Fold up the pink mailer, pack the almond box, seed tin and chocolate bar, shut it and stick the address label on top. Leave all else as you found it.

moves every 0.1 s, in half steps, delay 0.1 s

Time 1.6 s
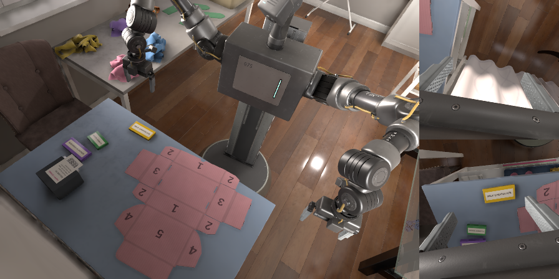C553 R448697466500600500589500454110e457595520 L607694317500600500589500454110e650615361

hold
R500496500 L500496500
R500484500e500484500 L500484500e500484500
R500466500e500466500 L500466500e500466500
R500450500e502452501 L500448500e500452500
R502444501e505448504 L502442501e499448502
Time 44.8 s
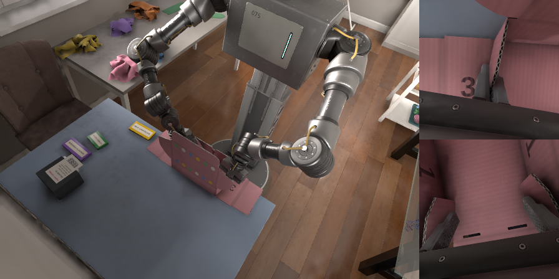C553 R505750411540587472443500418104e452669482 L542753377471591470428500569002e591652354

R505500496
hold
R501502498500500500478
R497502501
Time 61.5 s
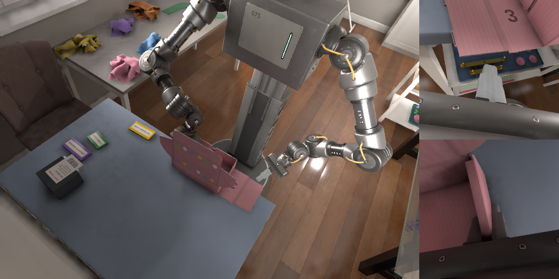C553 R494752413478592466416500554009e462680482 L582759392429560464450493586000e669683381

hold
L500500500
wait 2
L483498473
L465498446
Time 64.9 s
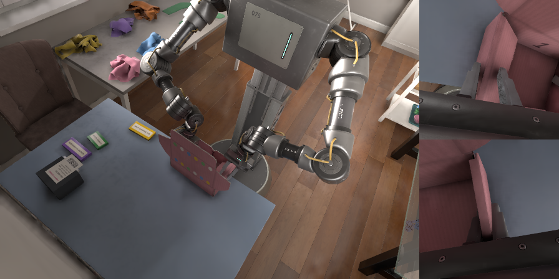C553 R493752414477592468418499557010e464681480 L542740385459587475419477553028e609660352

L464556470479512471500
L475554475481506472487
L490538481487502482500
L502520488495500493466
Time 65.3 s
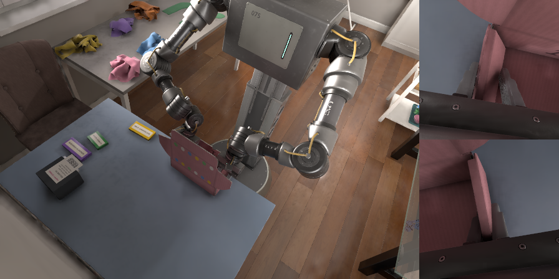C553 R493752414478592468418500557009e463681481 L537748380473590466420499560028e595662357

L507510490
L511510488
hold
L506512492496502495500
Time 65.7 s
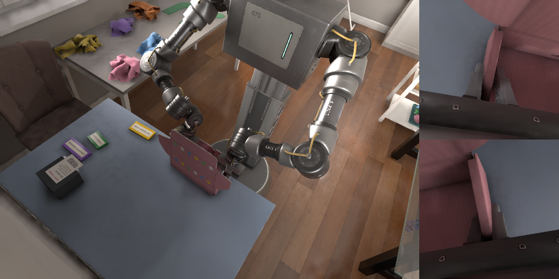C553 R493752414477592468418500557009e463681481 L538748379472590466420498560014e595662357

hold
hold
L498516499500502500497
L498524499
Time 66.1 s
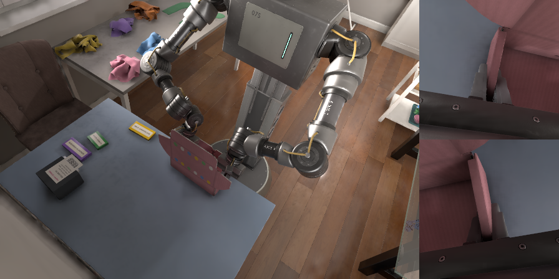C553 R493752414477592468418500557009e463681481 L538748378474590465420500560008e595662357

L500530500
L500536500500502500508
L500542500500502500508
L500532500
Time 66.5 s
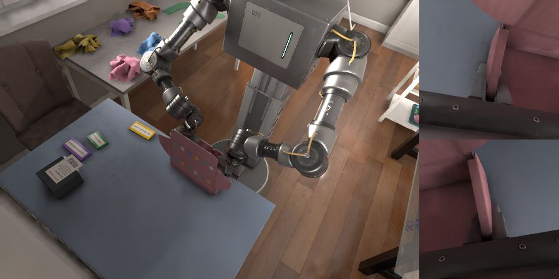C553 R493752414477592468418500557009e463681481 L539751378474590464420500559009e595663358

L500528500
hold
hold
hold
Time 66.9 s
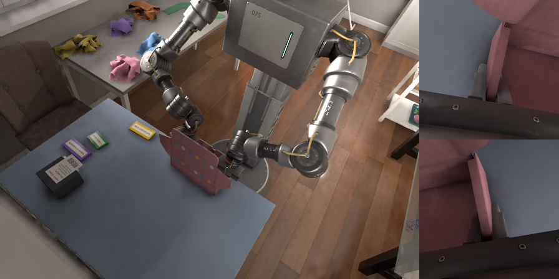C553 R493752414477592468418500557009e463681481 L539752379476591466420500559009e595663358

L498512499496502503490
R505502496495492502515 L500504500499500502500
R506498497 L500498500
R504492493495494502525 L499494497497500501500
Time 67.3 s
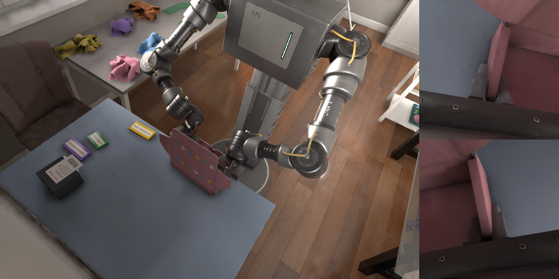C553 R493752414477592468418500557010e463681481 L539752379476591467419500559009e595663358

R499478477494500503500 L501494485498498499500
R493464458493508505500 L502496470500496500500
R499444445493506505500e516480440 L505500453502494501500
R508428441496500503500e506450415 L507500440502494501500
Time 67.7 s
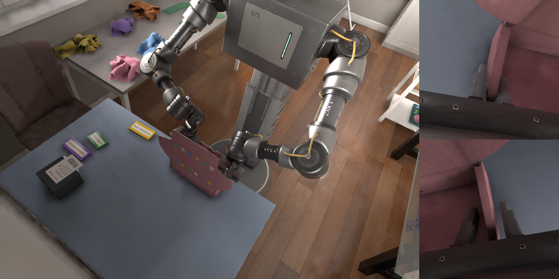C553 R493748409475590465419500558034e464681478 L539751375477591466419501558008e596662357

R513416437499494502500e492412396 L508500434502492501500
R504418446503494499500e481388399 L509500428499492502500
R468446497506508492500e453386448 L507500427499492502500
R431476554512524486500e425398505 L507500427499492502500
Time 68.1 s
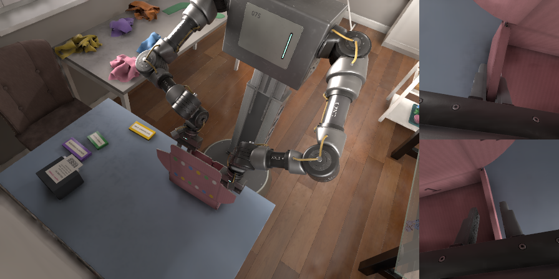C553 R494732398476590464417500556034e463666460 L541751361478591465416501554008e601659353

R408496592515534481500e414406543 L506498433500492500500
R402498600515538481504e416404555 L505498439500494500500
R400500594514542482500e427414561 L505498448500494500500
R398500591513546484509e437438576 L505500455499494502515
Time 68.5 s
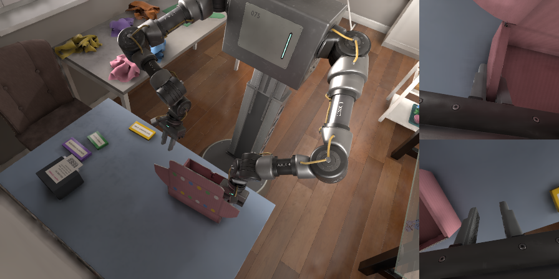C553 R477731414480595477432503573034e449647465 L542751349480591464413501550008e605655350

R398502586512548486500 L502500474
R394502584510550489505 L501498489499500502521
R393504584509550491500 L500484500497502501500
R393506583508550493505 L503464504496502503500
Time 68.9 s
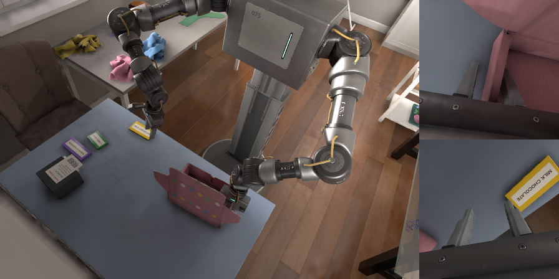C553 R457731430483598490460502591048e438638480 L542751344480591463412500548033e607654350

R395506583507550495500 L507428513
R397504584506550497506 L512400524499504502500e510446476
R398502586506550497500 L498386538499524502500
R400504592505550498505e488486570 L481392549502546501512
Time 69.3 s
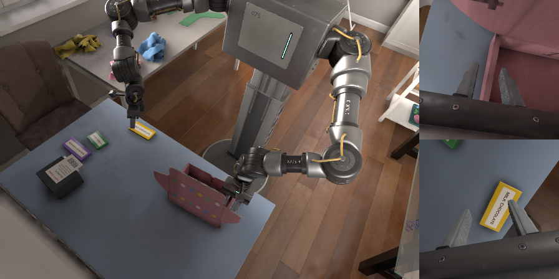C553 R437732446485599500492499600059e433636497 L544736347477590462414500550033e609648347

R400502592505550498500e490484565 L458402559501566503500
R403500589504550500503e493486555 L446410564500574504518
R403498589504552502500 L439412569498580508500
R402498591504552502500 L440412570497582510500
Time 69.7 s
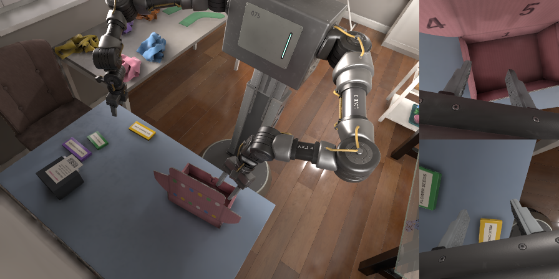C553 R417732464488599508526495596067e431634509 L535717358462589475443498582055e611636343

R403498594503550504500 L442412571493580514500
R405498595504550505500 L446418569492574516500
R406498593503552506500 L462444546493550512500
R407496591501552507500
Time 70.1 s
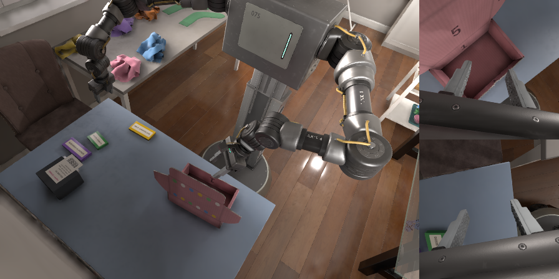C553 R398732482490598514557494582067e431633518 L525701372447584495491500600055e612629341

R408496594499550511500 L496496503
R414494590498546512500
R442494562500530509500
R475496525500514504500
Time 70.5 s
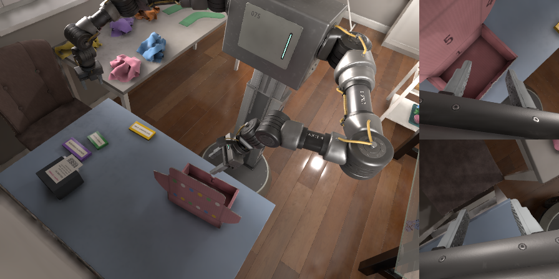C553 R381731500489598517581499559067e431634520 L523700373445584497495500600055e612628341

hold
hold
hold
hold
